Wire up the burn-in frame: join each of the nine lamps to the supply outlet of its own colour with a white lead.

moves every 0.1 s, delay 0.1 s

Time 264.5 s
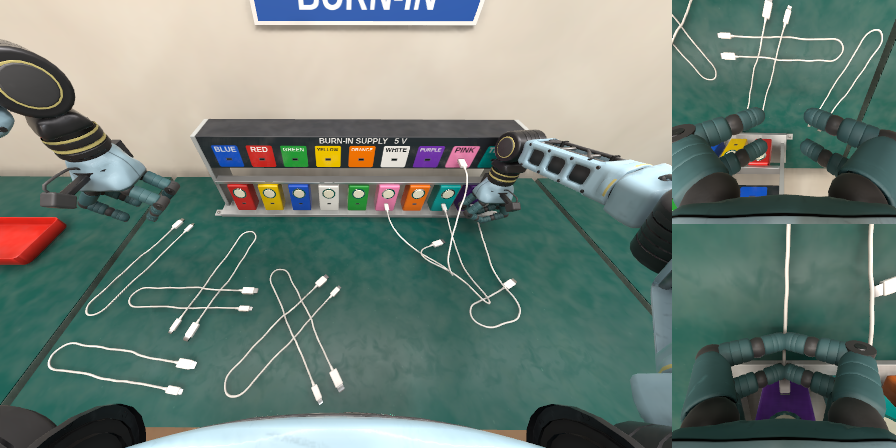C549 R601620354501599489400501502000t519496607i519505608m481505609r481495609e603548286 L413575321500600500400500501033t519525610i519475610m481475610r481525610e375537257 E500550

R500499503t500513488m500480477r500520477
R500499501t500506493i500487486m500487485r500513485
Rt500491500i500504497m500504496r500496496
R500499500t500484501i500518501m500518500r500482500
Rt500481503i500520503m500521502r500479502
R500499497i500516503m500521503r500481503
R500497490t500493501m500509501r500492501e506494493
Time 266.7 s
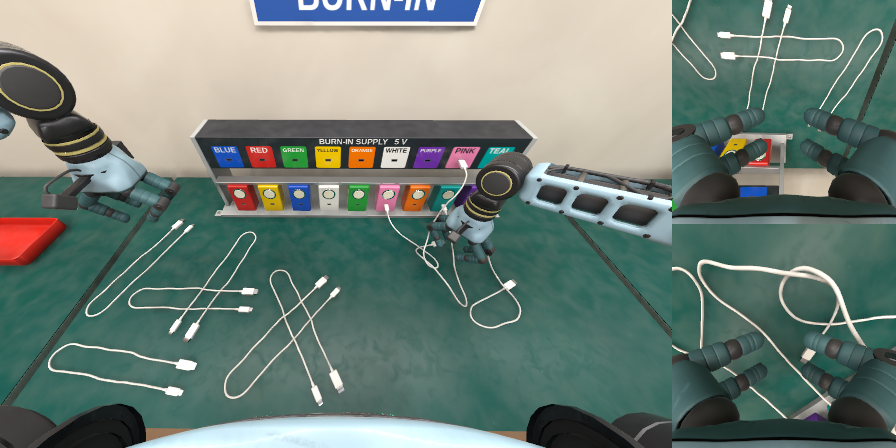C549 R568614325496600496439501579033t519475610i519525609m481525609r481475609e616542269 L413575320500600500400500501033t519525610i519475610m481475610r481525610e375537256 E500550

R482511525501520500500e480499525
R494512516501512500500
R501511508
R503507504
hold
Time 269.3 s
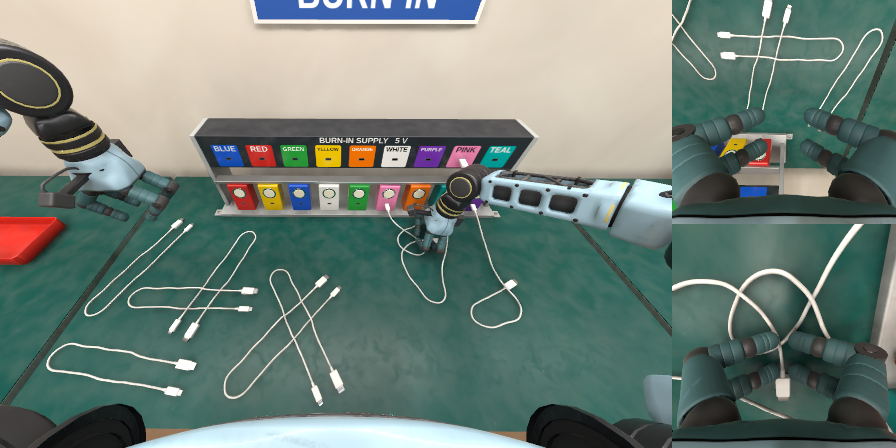C549 R561629342484599502510499599005t519490609i519510609m481511609r481489609e608546280 L413575320500600500400500501033t519525610i519475610m481475610r481525610e375537256 E500550

Rt500505499i500494499m500495500r500505500
Rt500505499i500494499m500499500r500501500
Rt500505500r500499500
Rt500505500i500494500r500499500
Rt500503497i500494495m500495497r500505497
R500501498t500504496
Ri500493494m500495497
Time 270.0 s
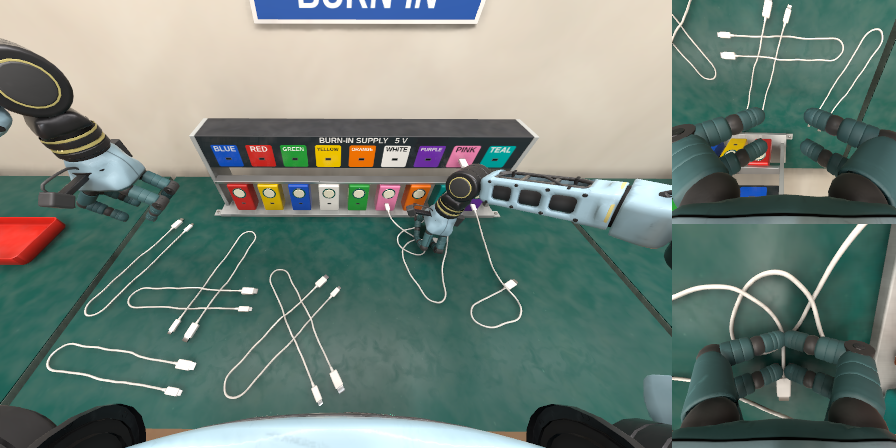C549 R560629342484599502510499599000t519495610i519506611m481507609r481492609e608546281 L413575320500600500400500501033t519525610i519475610m481475610r481525610e375537256 E500550

R500497498r500505498
R500493498
R500487499
R500482499
R501480499
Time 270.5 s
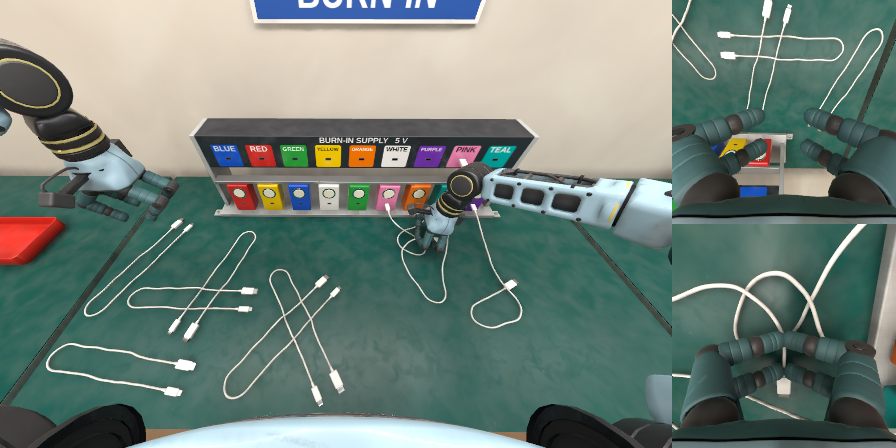C549 R560627341484599502510499599000t519495610i519506610m481507609r481493609e608545280 L413575320500600500400500501033t519525610i519475610m481475610r481525610e375537256 E500550

R501480499
R500486499
R500492499
hold
hold
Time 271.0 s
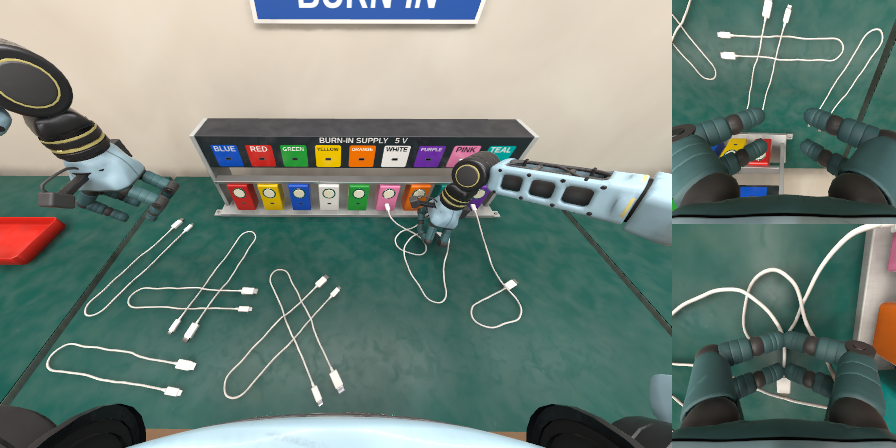C549 R560621341484599502510500599000t519495610i519506610m481507609r481493609e609543279 L413575320500600500400500501033t519525610i519475610m481475610r481525610e375537256 E500550

hold
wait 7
R500506499
R500513499
R500518499
R501518499
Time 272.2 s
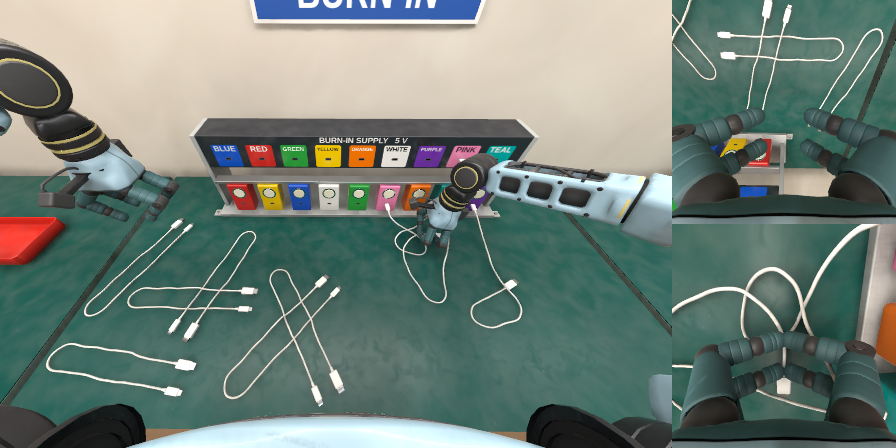C549 R560624341484599502510500599000t519495610i519506610m481507609r481493609e608545279 L413575320500600500400500501033t519525610i519475610m481475610r481525610e375537256 E500550

R501515499
R501510499
R500506499
R500503499
hold
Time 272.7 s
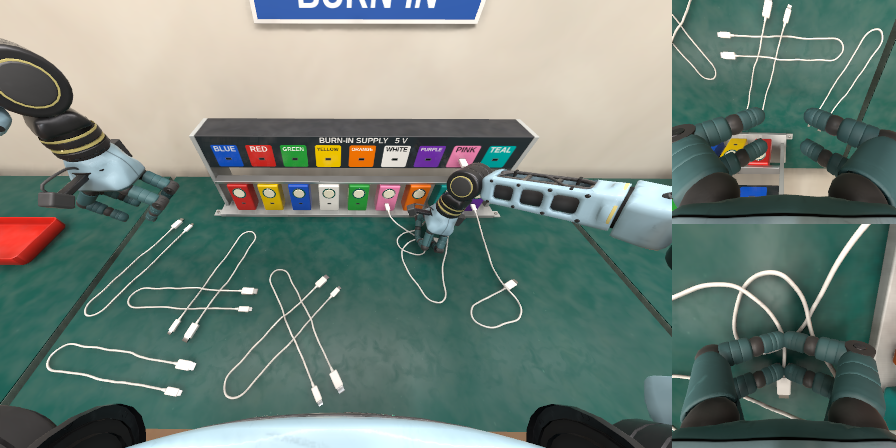C549 R560628341484599502510500599000t519495610i519506610m481507609r481493609e608546280 L413575320500600500400500501033t519525610i519475610m481475610r481525610e375537256 E500550

hold
hold
Rt500502498i500496497m500497498r500503498
Rt500493500i500505499m500505500r500494500
Rt500484500i500515500m500514501r500486501
Ri500518499m500517500r500483500
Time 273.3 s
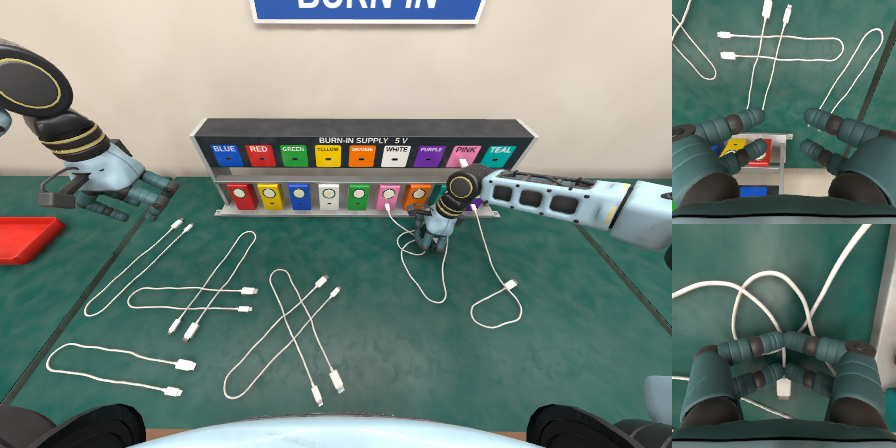C549 R560628341484599502510500599000t519493610i519507610m481508609r481492609e608546280 L413575320500600500400500501033t519525610i519475610m481475610r481525610e375537256 E500550

Rt500487500i500518499
Ri500509500
Rm500503500
hold
hold
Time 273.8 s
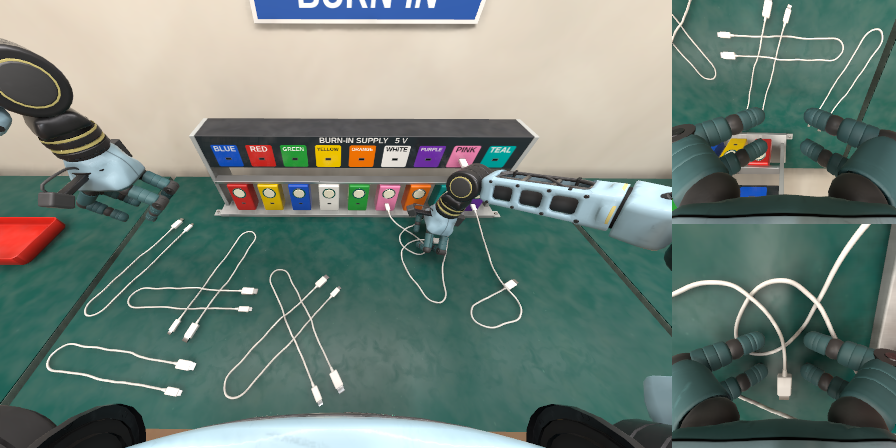C549 R560628341484599502510500599034t519475610i519525610m481525609r481475609e608546280 L413575320500600500400500501033t519525610i519475610m481475610r481525610e375537256 E500550

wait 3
R500496499
R500490499
R500483499
R501477499499500501500e501490498
R501477499
R501480499
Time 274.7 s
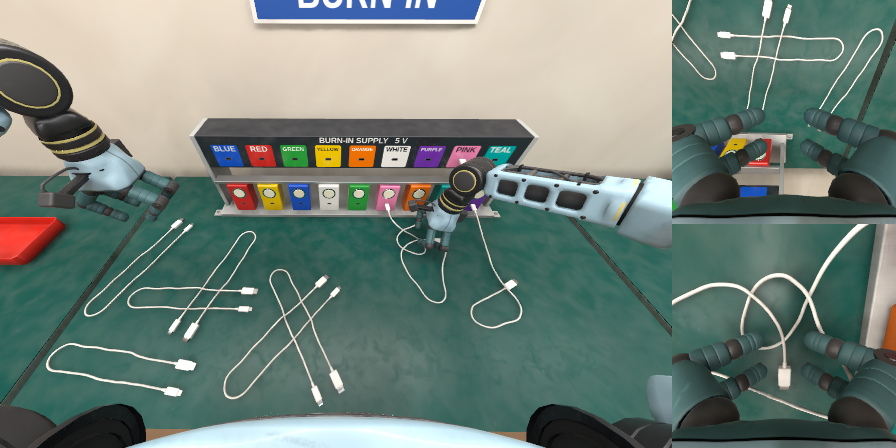C549 R560623341484599502510500600034t519475610i519526610m481525609r481475609e609544279 L413575320500600500400500501033t519525610i519475610m481475610r481525610e375537256 E500550

R500486499
R500490499
hold
R500497499
hold
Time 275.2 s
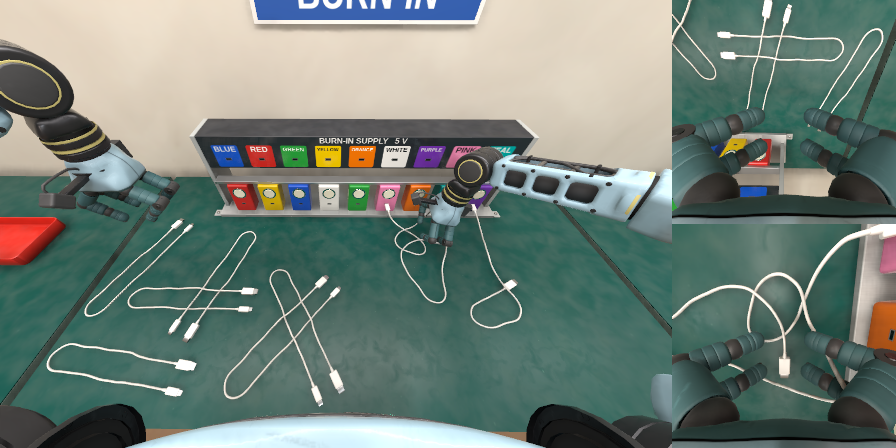C549 R560619341483599501510500599034t519475610i519526610m481525609r481475609e609543278 L413575320500600500400500501033t519525610i519475610m481475610r481525610e375537256 E500550

hold
hold
R501508499501501500500t500503499i500496499m500495500r500505500
R502517500501502501500
R503522500501502502500t500504500i500496500m500495500
R502522500501502502500t500505500i500495500m500495500r500505500
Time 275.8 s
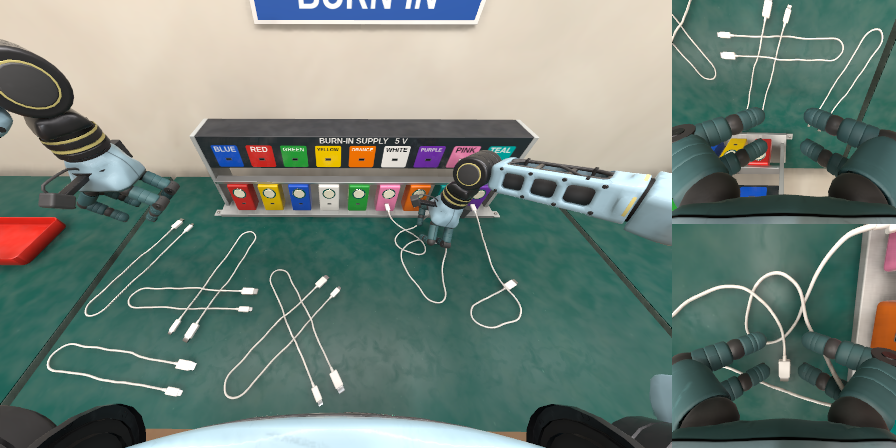C549 R561623341483598502511500599028t519478609i519522609m481520609r481479609e609544279 L413575320500600500400500501033t519525610i519475610m481475610r481525610e375537256 E500550

R501519499t500505500i500495500
R501515499t500502498i500497498m500497498r500504498
R500512498t500506497i500491495m500491495r500509495
R500508499t500502499i500497498m500497498r500503498
R500505499t500504498i500494497m500494497r500506497
